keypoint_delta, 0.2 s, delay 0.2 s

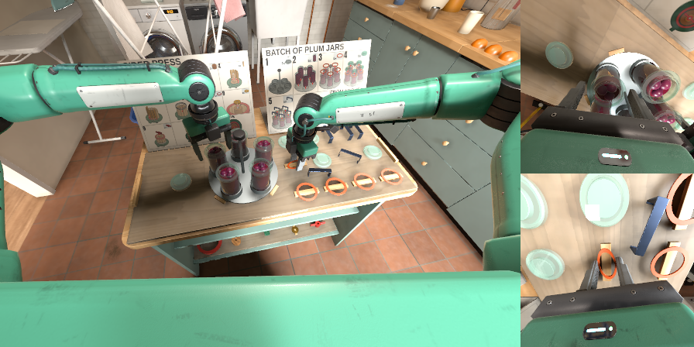R 126 513 431, -1 100 0, 35 0 -94, 33. L -137 421 404, 0 100 0, 85 0 52, 82. Camera 540, 0 80 60, 100 0 0

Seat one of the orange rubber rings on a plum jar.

R485449516501499495498499504 L500441491
